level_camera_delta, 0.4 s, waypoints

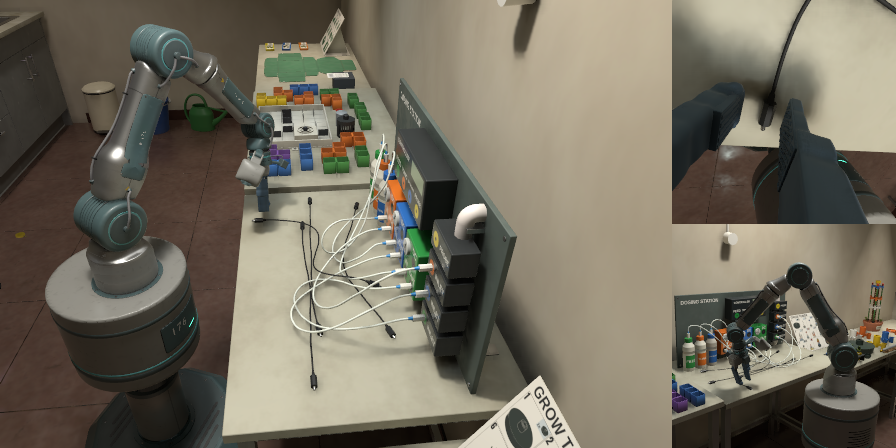R -218 796 1268, 3 95 -30, 10 -30 -95, 34. Base. Camera 849, 0 56 83, 100 -1 0

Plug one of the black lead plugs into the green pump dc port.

R503522497500500500484 B500499500
